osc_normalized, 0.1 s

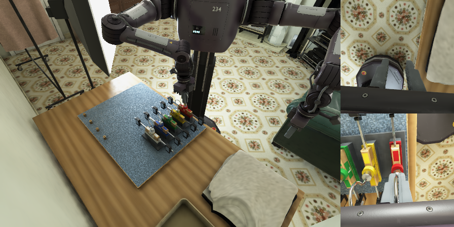R 295 -47 892, 7 12 -99, -85 53 0, 4. L 427 431 927, 0 0 -100, 85 -53 0, 29. Base. Camera 1007 43 1542, -67 -16 -73, -24 97 0

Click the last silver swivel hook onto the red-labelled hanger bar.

[0.001, 0.000, -0.003, -0.011, 0.009, 0.000, 1.00, 0.000, 0.000, 0.000, 0.000, 0.000, 0.000, 0.47, 0.000, 0.000, 0.000]
